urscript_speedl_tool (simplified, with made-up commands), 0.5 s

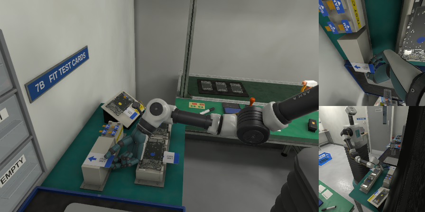R -139 504 500, -79 14 -60, 11 99 8, 19, tips 15 30 124, 23 64 125, 6 64 125, -10 41 65, -21 39 59. Base. Camera 594, 2 51 86, 100 -4 0

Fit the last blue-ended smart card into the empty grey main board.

speedl(in_tool([0.000, 0.000, 0.000, 0.00, 0.00, 0.00]), a=5)
rq_move(247)
set_thumb([0.000, 0.009, 0.000])
set_index([-0.001, -0.011, 0.000])
set_middle([0.000, -0.010, 0.000])
set_ring([0.000, 0.000, 0.000])
set_little([0.000, 0.000, 0.000])
set_base([0.000, 0.000, 0.000])
